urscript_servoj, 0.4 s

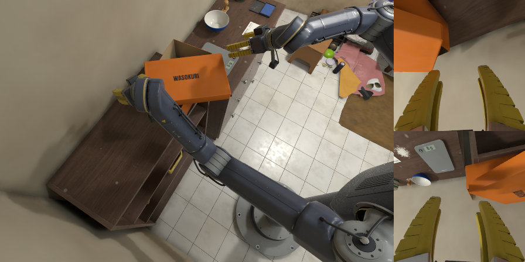R joints 89 21 -82 101 75 -94 104, 725 1 1157, 72 17 -68, -14 99 10, 78. L joints 55 10 15 90 47 -125 30, 788 435 1154, 72 8 -69, -8 100 3, 78. Camera 300 492 1812, 31 -22 -93, -57 -82 1
servoj([1.5579, 0.3720, -1.4350, 1.7697, 1.3166, -1.6404, 1.8187]) # right
rq_move(75) # right
servoj([0.9666, 0.1758, 0.2610, 1.5740, 0.8194, -2.1801, 0.5203]) # left
rq_move(74) # left

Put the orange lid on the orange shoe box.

servoj([1.6261, 0.3162, -1.5360, 1.8608, 1.4886, -1.9112, 2.2535]) # right
rq_move(77) # right
servoj([1.0598, 0.2643, 0.2259, 1.2699, 0.9237, -2.0069, 0.2735]) # left
rq_move(76) # left
